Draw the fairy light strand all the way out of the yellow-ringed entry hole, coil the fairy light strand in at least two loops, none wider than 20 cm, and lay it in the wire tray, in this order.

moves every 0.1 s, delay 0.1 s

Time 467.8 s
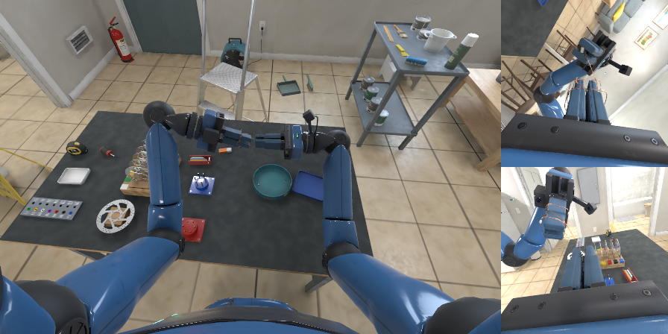C553 R502618364400503507507500600008e555641284 L498608354594535497533415542007e444638294

hold
hold
hold
hold
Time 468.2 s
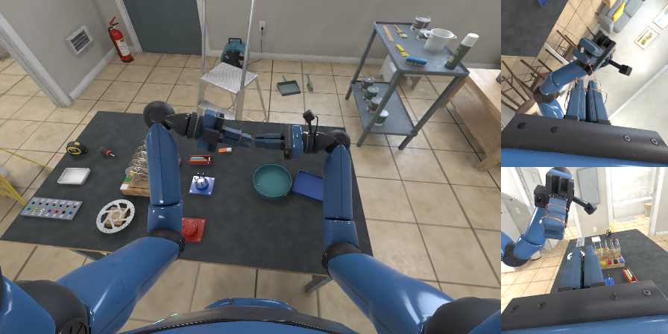C553 R502618364400503507507500600008e555641284 L498608354594535497533415542007e444638294

hold
hold
hold
hold
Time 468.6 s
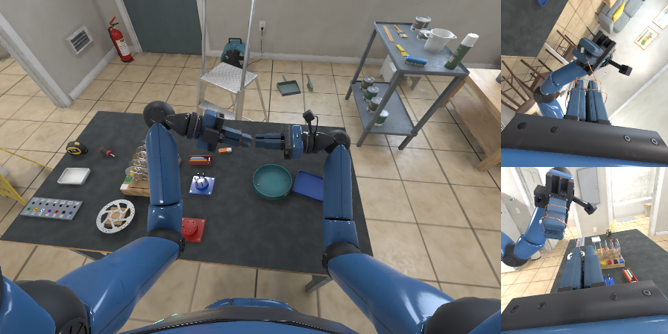C553 R502618364400503507507500600008e555641284 L498608354594535497533415542007e444638294

hold
hold
hold
hold
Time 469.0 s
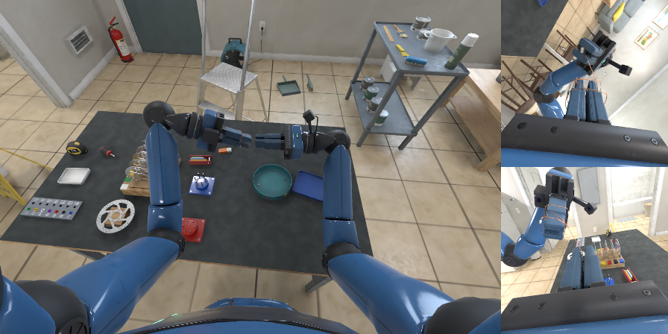C553 R502618364400503507507500600008e555641284 L498608354594535497533415542007e444638294

hold
hold
hold
hold
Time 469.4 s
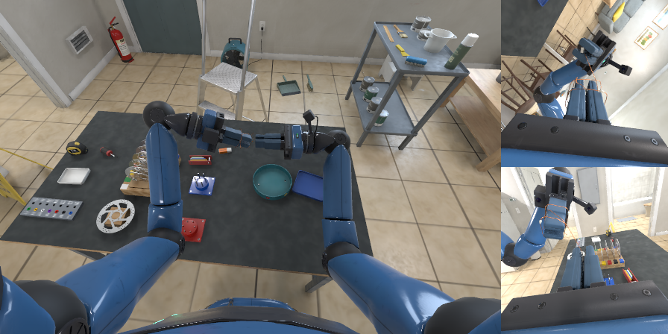C553 R502618364400503507507500600008e555641284 L498608354594535497533415542007e444638294

hold
hold
hold
hold
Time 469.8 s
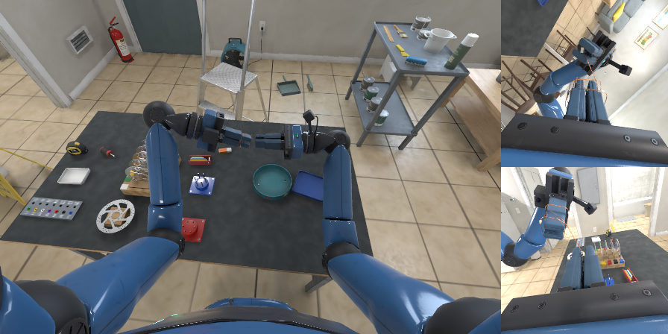C553 R502618364400503507507500600008e555641284 L498608354594535497533415542007e444638294

hold
hold
hold
hold
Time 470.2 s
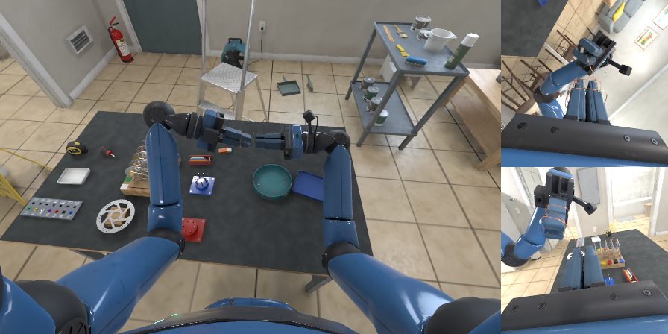C553 R502618364400503507507500600008e555641284 L498608354594535497533415542007e444638294

hold
hold
hold
hold
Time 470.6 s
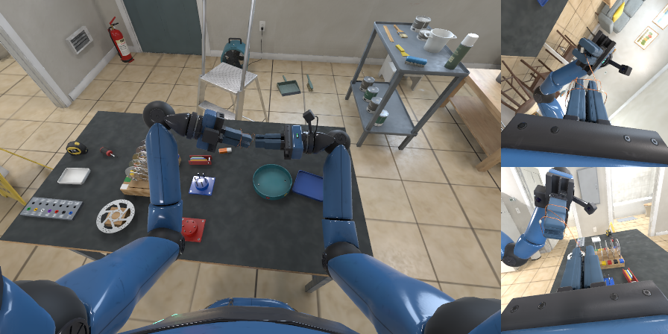C553 R502618364400503507507500600008e555641284 L498608354594535497533415542007e444638294

hold
hold
hold
hold
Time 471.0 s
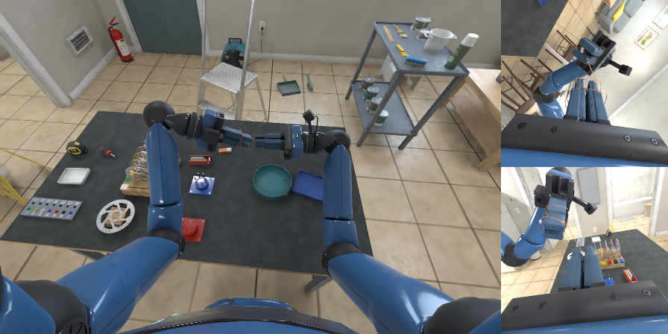C553 R502618364400503507507500600008e555641284 L498608354594535497533415542007e444638294

hold
hold
hold
hold
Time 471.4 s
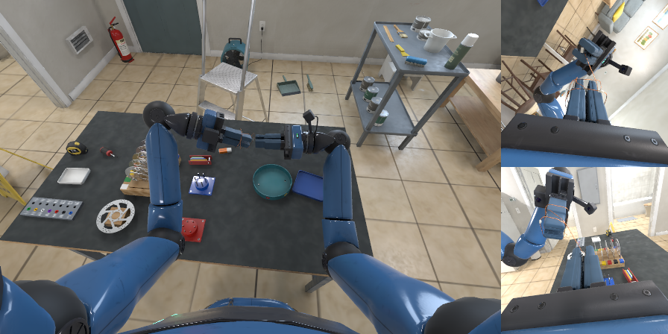C553 R502618364400503507507500600008e555641284 L498608354594535497533415542007e444638294

hold
hold
hold
hold
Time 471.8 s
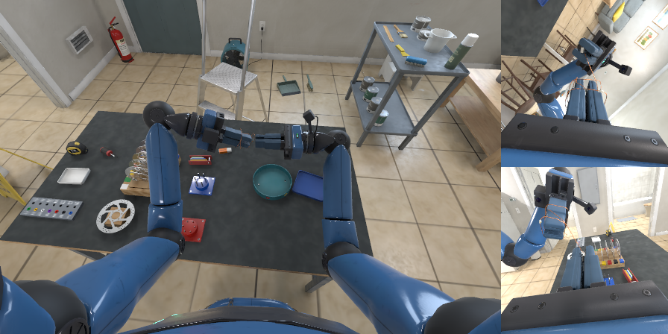C553 R502618364400503507507500600008e555641284 L498608354594535497533415542007e444638294

hold
hold
hold
hold
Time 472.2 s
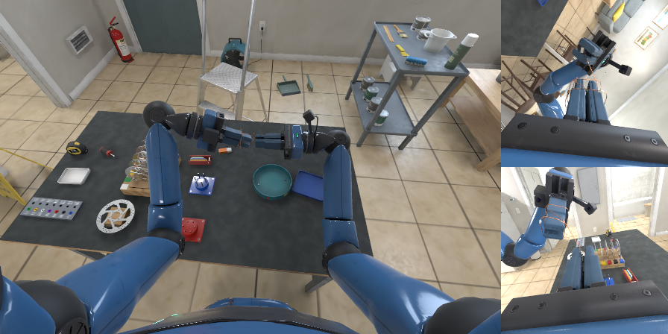C553 R502618364400503507507500600008e555641284 L498608354594535497533415542007e444638294

hold
hold
hold
hold
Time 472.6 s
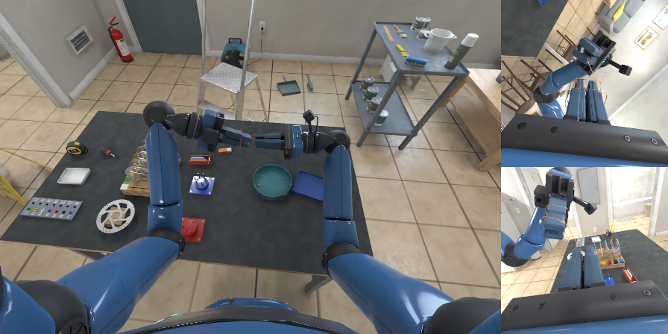C553 R502618364400503507507500600008e555641284 L498608354594535497533415542007e444638294

hold
hold
hold
hold
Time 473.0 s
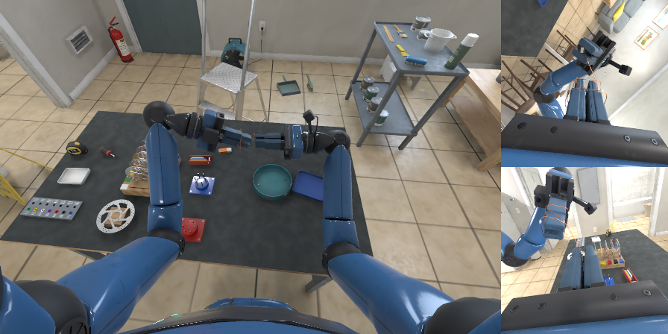C553 R502618364400503507507500600008e555641284 L498608354594535497533415542007e444638294

hold
hold
hold
hold
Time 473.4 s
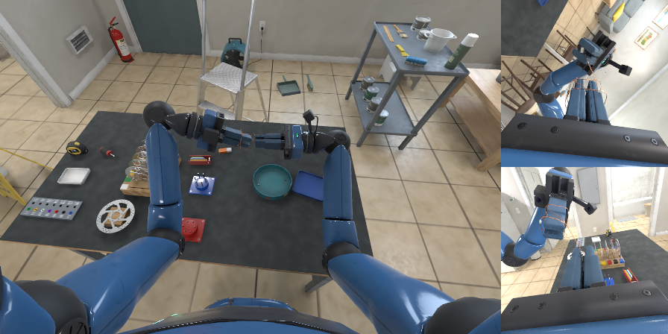C553 R502618364400503507507500600008e555641284 L498608354594535497533415542007e444638294

hold
hold
hold
hold
